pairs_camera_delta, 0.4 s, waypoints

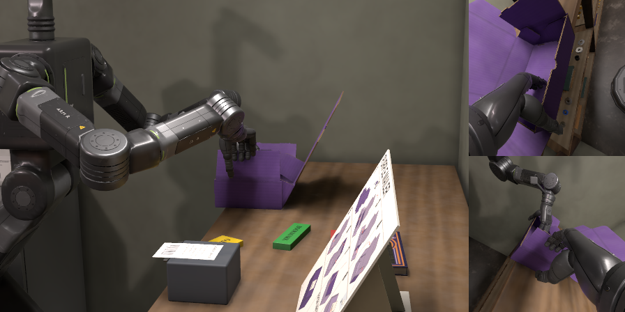R -1 20 1810, 9 86 51, 20 -52 83, 59, tips 15 9 124, 21 84 125, 4 83 125, -13 85 121, -27 84 111. L 10 63 2062, -3 95 33, -53 -29 80, 96, tips 16 12 123, 21 -104 125, 5 -103 126, -13 -107 122, -29 -104 102. Base. Camera 1398, -2 -97 -22

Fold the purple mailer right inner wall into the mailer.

R: position x=+5 y=+3 z=+31 rotation rx=-0.1 ry=+0.0 rz=+0.0 grip=+1 thumb thumb_x=+0 thumb_y=+1 thumb_z=+0 index index_x=+0 index_y=+0 index_z=+0 middle middle_x=+0 middle_y=+2 middle_z=+0 ring ring_x=+0 ring_y=+0 ring_z=+0 little little_x=-1 little_y=+3 little_z=-2 | L: position x=+0 y=+5 z=+3 rotation rx=+0.6 ry=+0.5 rz=+1.2 thumb thumb_x=-1 thumb_y=-1 thumb_z=+0 index index_x=+0 index_y=-1 index_z=+0 middle middle_x=-1 middle_y=-5 middle_z=+0 ring ring_x=+0 ring_y=+0 ring_z=+0 | base forward=+0 left=+0 turn_left=+0.0
